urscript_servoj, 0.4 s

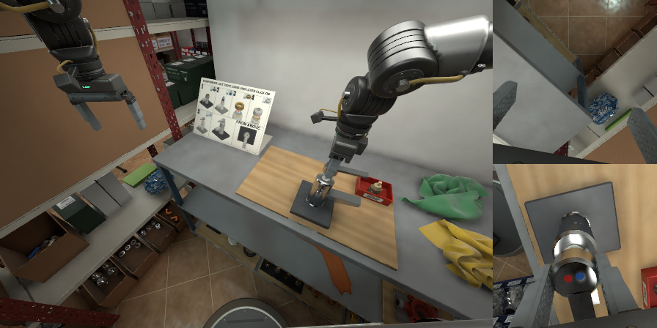R joints 133 35 -122 119 -69 27 -70, 460 -263 201, 0 0 -100, 86 -51 0, 40. L joints 139 29 -129 85 -83 42 134, 542 327 309, 0 0 -100, 0 100 0, 110. Torso joints 724. Base. Camera 132 -3 544, 72 -3 -70, -4 -100 0
servoj([2.3143, 0.6153, -2.1265, 2.0725, -1.2064, 0.4791, -1.2241]) # right
rq_move(162) # right
servoj([2.4192, 0.5022, -2.2571, 1.4883, -1.4560, 0.7305, 2.3399]) # left
rq_move(0) # left
set_torso([0.724])
set_base([0.000, 0.000, 0.0000])

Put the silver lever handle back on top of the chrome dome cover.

servoj([2.2943, 0.6185, -2.1286, 2.0827, -1.1983, 0.4545, -1.2153]) # right
rq_move(187) # right
servoj([2.4196, 0.5024, -2.2567, 1.4894, -1.4562, 0.7303, 2.3407]) # left
